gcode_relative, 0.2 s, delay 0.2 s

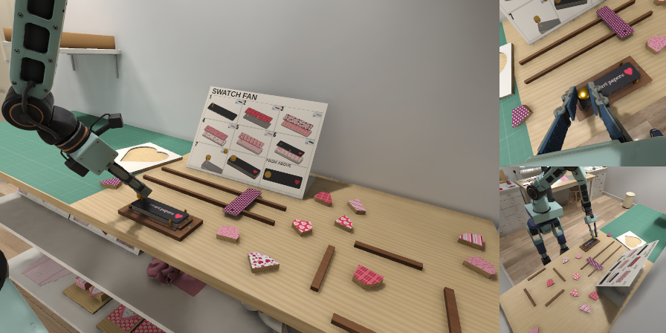R 417 299 73, 63 -8 -77, -14 -99 0, 24. Camera 70 -263 413, 76 52 -40, 59 -80 7

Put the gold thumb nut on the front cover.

G91 G1 X-0.7 Y-0.3 Z-2.7 A0.0 B0.0 C0.0 S14.8
